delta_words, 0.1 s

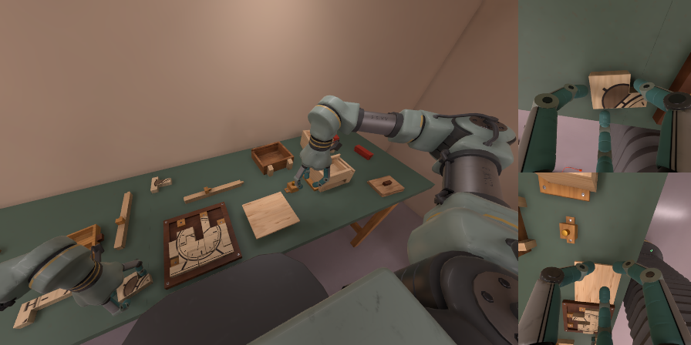R 170 435 403, 0 100 0, 2 0 -100, 39, tips 0 -25 146, 20 11 147, -30 17 147. L -378 582 112, 0 100 0, 44 0 90, 63, tips 0 56 147, 31 -18 147, -23 -13 147. Base. Camera 606, 0 70 72, 100 0 0

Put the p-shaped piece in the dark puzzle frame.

R right 0 close 1i499501501m500500500 L left 1 down 3 open 1t500500500i500500500m500500500 B500500500
